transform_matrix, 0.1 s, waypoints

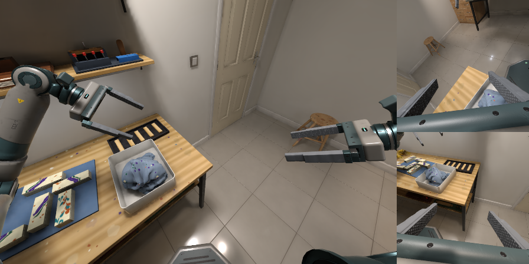R 394 -346 348, 47 63 -62, 74 -66 -12, 128. L 550 192 368, 5 -78 -63, -95 16 -27, 128. Base. Camera 137 -9 676, 73 -7 -68, -10 -100 0
right matrix: 0.490 0.737 0.466 0.394 0.399 -0.665 0.632 -0.346 0.775 -0.124 -0.620 0.348; gripper: 0.128
left matrix: -0.313 -0.948 0.051 0.550 -0.611 0.160 -0.775 0.192 0.727 -0.274 -0.630 0.368; gripper: 0.128
base: 0.000 0.000 0.000

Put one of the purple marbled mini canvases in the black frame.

right matrix: 0.489 0.737 0.467 0.393 0.399 -0.665 0.631 -0.345 0.775 -0.122 -0.620 0.348
left matrix: -0.223 -0.974 0.028 0.569 -0.643 0.126 -0.755 0.228 0.733 -0.186 -0.655 0.323
base: 0.000 0.000 -0.001
